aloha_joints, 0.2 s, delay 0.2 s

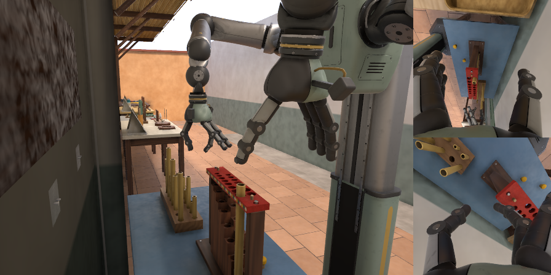R joints 105 28 -121 110 -63 4 32, 479 -132 357, 0 1 -100, -74 68 1, 40, tips 0 -29 145, 23 103 129, 0 28 147, -23 103 129. L joints 127 64 -130 110 -73 20 -47, 476 356 461, -1 -17 -99, 100 -1 -1, 126, tips 0 76 145, 23 -74 147, 0 -74 147, -23 -74 147. Torso joints 930. Base. Camera 728 721 567, -30 -93 -20, -95 31 0
[2.209, 1.117, -2.263, 1.911, -1.273, 0.345, -0.826, 1.00, 0.000, 0.076, 0.145, 0.023, -0.074, 0.147, 0.000, -0.074, 0.147, -0.023, -0.074, 0.147, 1.827, 0.493, -2.103, 1.922, -1.098, 0.078, 0.558, 0.31, 0.000, -0.029, 0.145, 0.023, 0.103, 0.129, 0.000, 0.028, 0.147, -0.023, 0.103, 0.129, 0.930, 0.000, 0.000, 0.000]

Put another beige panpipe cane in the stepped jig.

[2.208, 1.117, -2.263, 1.910, -1.273, 0.345, -0.827, 1.00, 0.000, 0.076, 0.145, 0.023, -0.074, 0.147, 0.000, -0.074, 0.147, -0.023, -0.074, 0.147, 1.867, 0.719, -2.191, 1.917, -1.091, 0.078, 0.497, 0.32, 0.000, -0.029, 0.145, 0.023, 0.102, 0.129, 0.000, 0.028, 0.147, -0.023, 0.103, 0.128, 0.930, 0.000, 0.000, 0.000]
